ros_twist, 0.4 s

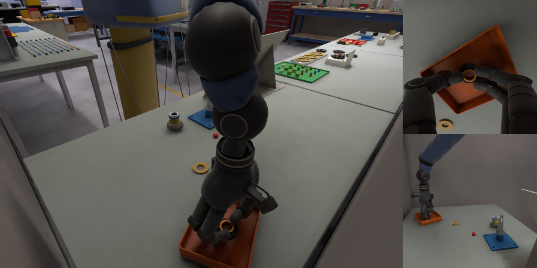R 718 -868 15, 0 0 -100, -54 -84 0, 18, tips 0 -23 159, 15 17 160, -15 17 160. Base. Camera 772 -1141 425, -31 77 -55, 93 38 0

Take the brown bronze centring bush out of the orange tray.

twist: {linear: {x: -0.011, y: 0.013, z: 0.118}, angular: {x: 0.00, y: 0.00, z: 0.03}}
gripper: {position: 0.003}
thumb: {thumb_x: 0.000, thumb_y: 0.003, thumb_z: -0.001}
index: {index_x: 0.000, index_y: -0.003, index_z: 0.000}
middle: {middle_x: 0.000, middle_y: -0.003, middle_z: 0.001}
cmd_vel: {linear: {x: 0.000, y: 0.000}, angular: {z: 0.000}}
